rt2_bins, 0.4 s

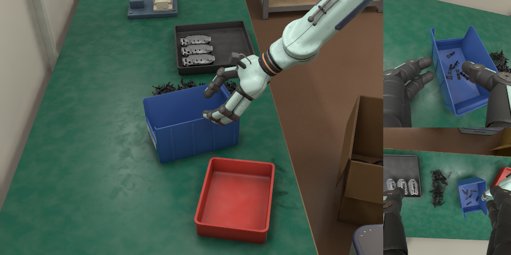R 651 -355 411, 0 0 -100, 0 100 0, 152, tips 0 -92 177, 15 90 178, -15 90 178. L 757 -121 167, 73 -15 -66, 3 -97 24, 53, tips 0 39 177, 15 -37 179, -15 -37 179. Camera 802 884 884, 1 -79 -62, -100 3 -5

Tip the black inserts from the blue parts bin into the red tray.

0 128 128 128 128 128 128 0 128 128 128 128 128 128 128 128 128 133 128 105 128 128 128 193 128 124 128 128 133 128 128 133 128
